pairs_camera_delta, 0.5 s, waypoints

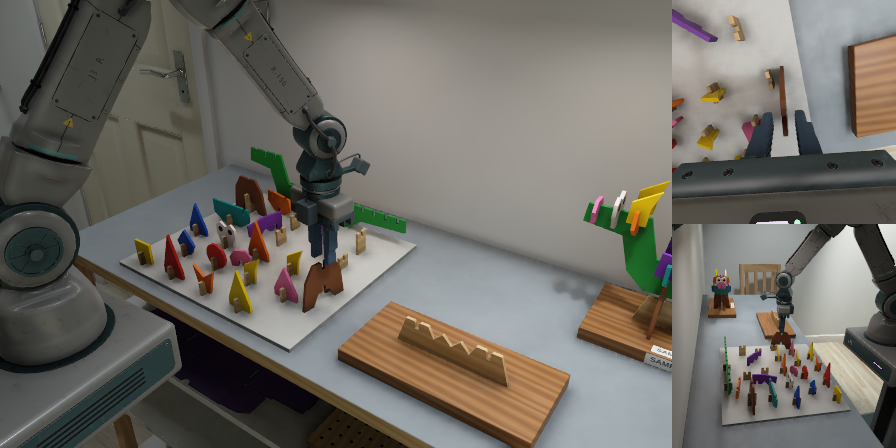R -23 52 1039, 2 88 48, 70 33 -64, 24. Base. Camera 653, -2 -88 -48

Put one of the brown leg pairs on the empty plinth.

position x=+1 y=+30 z=+16 rotation rx=+0.1 ry=+0.0 rz=+0.0 | base forward=+0 left=+0 turn_left=+0.0
